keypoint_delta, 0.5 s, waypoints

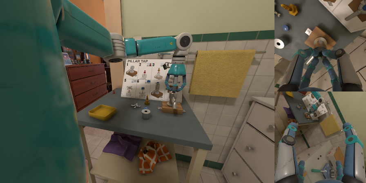R 452 -206 -201, -13 40 90, 97 -11 19, 126, tips 0 -73 123, 72 0 123, 0 72 123, -72 0 123. L 189 147 447, -1 100 0, 35 1 94, 16, tips 0 16 122, 15 0 122, 0 -14 122, -16 0 121. Head 55 19. Camera 267, 0 33 94, 100 0 0

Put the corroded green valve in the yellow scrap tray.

R500500500 L500500500498499496501500505t500498501i497500502m500502502r504500502
